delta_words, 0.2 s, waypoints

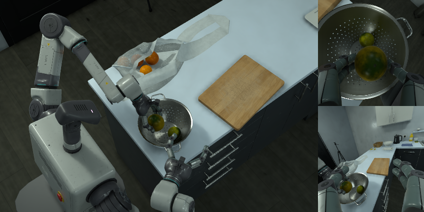R 59 1358 648, 39 14 91, 91 11 -41, 103, tips 0 -61 146, 12 59 147, -12 59 147. L -76 1587 867, 41 89 -23, -28 -12 -95, 67, tips 0 44 145, 12 -40 146, -12 -41 146. Camera 1722, -3 86 51, 100 4 0

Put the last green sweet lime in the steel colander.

R left 4 down 9 away 4 tipnear 2 cw 3 tipleft 4 close 15t500506500i500488500m500488500 L right 1 down 30 near 1 tipaway 0 close 15t500476496i500518497m500519497
